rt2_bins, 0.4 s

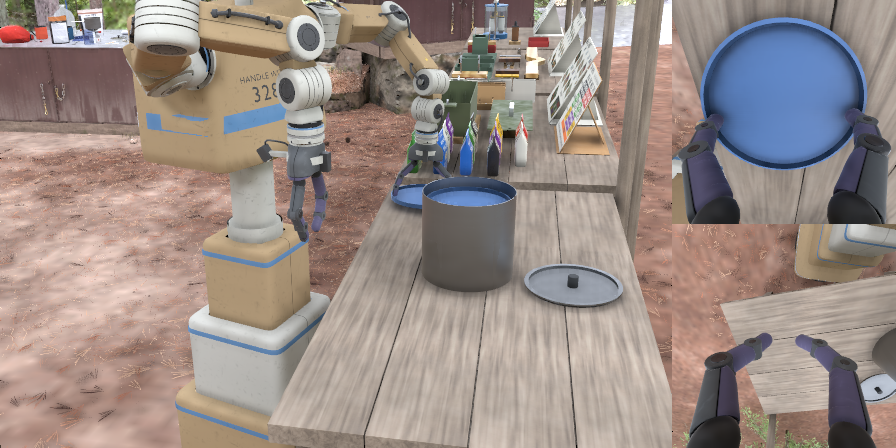R 344 -314 251, 0 0 -100, -8 100 0, 27, tips 0 -22 146, 0 21 146. L 196 524 25, -3 -2 -100, 94 34 -3, 126, tips 0 79 141, 0 -79 142. Base. Camera 979 -1339 722, -46 81 -36, 87 48 -3

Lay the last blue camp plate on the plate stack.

0 128 128 128 128 128 128 201 128 128 128 128 128 128 129 128 131 128 128 128 0 128 127 128 128 126 127 128 128 128
